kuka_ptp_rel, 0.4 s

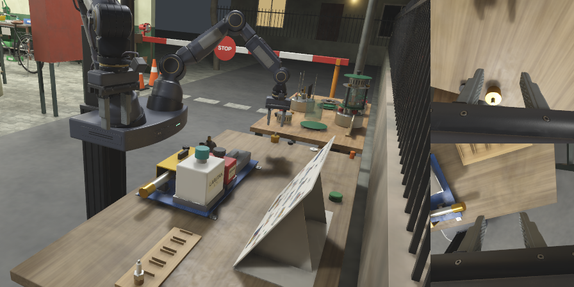R joints 38 11 -3 82 -15 74 -28, 351 -539 336, 0 0 -100, -17 -99 0, 48. L joints 21 42 -1 83 -23 50 -82, 509 391 131, -1 0 -100, -97 -25 1, 51. Torso joints 580. Base. Camera 877 -1170 592, -37 86 -35, 91 41 7

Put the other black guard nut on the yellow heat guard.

L: PTP_REL {A1 5.32, A2 13.99, A3 -5.97, A4 -27.40, A5 10.55, A6 9.77, A7 22.66}
